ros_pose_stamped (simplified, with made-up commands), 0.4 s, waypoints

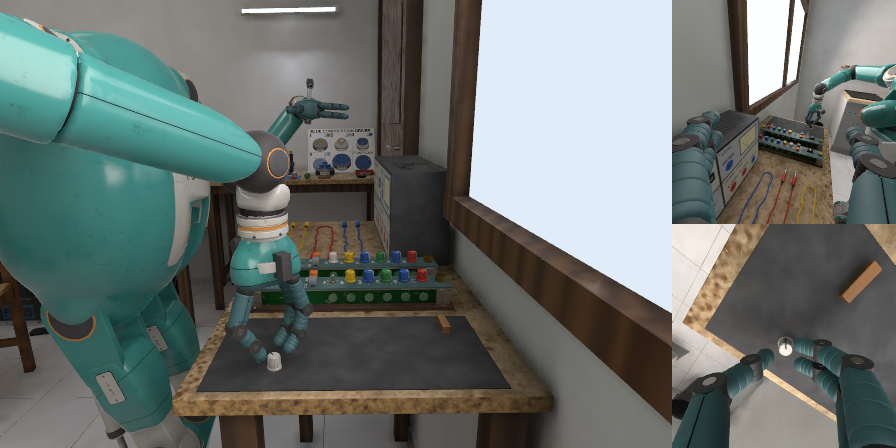R 334 -343 35, 1 0 -100, 73 68 1, 20, tips 0 -19 145, 12 18 146, -12 18 146. L 368 293 339, 29 -96 -7, -96 -29 4, 126, tips 0 75 145, 12 -74 147, -12 -74 147. Base. Camera 425 -809 314, -1 97 -25, 100 1 -2
right_pose: {position: {x: 0.3343, y: -0.3427, z: 0.0348}, orientation: {x: 0.400, y: 0.917, z: 0.000, w: 0.007}}
right_gripper: {position: 0.0202}
right_thumb: {thumb_x: 0.0000, thumb_y: -0.0191, thumb_z: 0.1453}
right_index: {index_x: 0.0115, index_y: 0.0182, index_z: 0.1463}
right_middle: {middle_x: -0.0115, middle_y: 0.0181, middle_z: 0.1464}
left_pose: {position: {x: 0.3683, y: 0.2930, z: 0.3392}, orientation: {x: 0.597, y: -0.424, z: 0.538, w: 0.419}}
left_gripper: {position: 0.1261}
left_thumb: {thumb_x: 0.0000, thumb_y: 0.0752, thumb_z: 0.1454}
left_index: {index_x: 0.0115, index_y: -0.0741, index_z: 0.1465}
left_middle: {middle_x: -0.0115, middle_y: -0.0741, middle_z: 0.1465}
base: {forward: 0.0000, left: 0.0000, turn_left: 0.000}

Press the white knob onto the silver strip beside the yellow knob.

right_pose: {position: {x: 0.3322, y: -0.3416, z: 0.0199}, orientation: {x: 0.398, y: 0.917, z: -0.002, w: 0.007}}
right_gripper: {position: 0.0205}
right_thumb: {thumb_x: 0.0000, thumb_y: -0.0192, thumb_z: 0.1448}
right_index: {index_x: 0.0115, index_y: 0.0181, index_z: 0.1463}
right_middle: {middle_x: -0.0115, middle_y: 0.0186, middle_z: 0.1463}
left_pose: {position: {x: 0.3682, y: 0.2930, z: 0.3394}, orientation: {x: 0.597, y: -0.424, z: 0.538, w: 0.419}}
